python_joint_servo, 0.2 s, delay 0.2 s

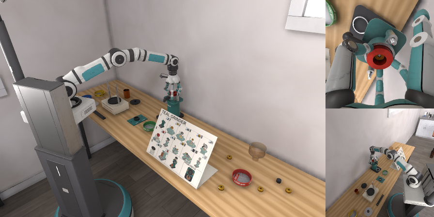R joints 39 64 45 0 70 18, 631 -459 210, 1 0 -100, 54 -84 1, 54, tips 0 -35 146, 97 -32 142, 20 28 146, -21 28 146, -89 -29 145. Torso joints 773. Base. Camera -813 -1011 983, 79 35 -51, 39 -92 -4
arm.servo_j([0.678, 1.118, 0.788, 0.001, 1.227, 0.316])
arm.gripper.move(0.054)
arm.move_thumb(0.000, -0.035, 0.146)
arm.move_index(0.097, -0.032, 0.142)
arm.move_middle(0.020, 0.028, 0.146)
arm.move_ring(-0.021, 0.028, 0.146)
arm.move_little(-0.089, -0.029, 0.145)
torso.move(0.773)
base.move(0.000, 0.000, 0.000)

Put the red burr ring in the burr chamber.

arm.servo_j([0.678, 1.120, 0.786, 0.001, 1.232, 0.317])
arm.gripper.move(0.056)
arm.move_thumb(0.000, -0.036, 0.146)
arm.move_middle(0.022, 0.029, 0.146)
arm.move_ring(-0.021, 0.029, 0.146)
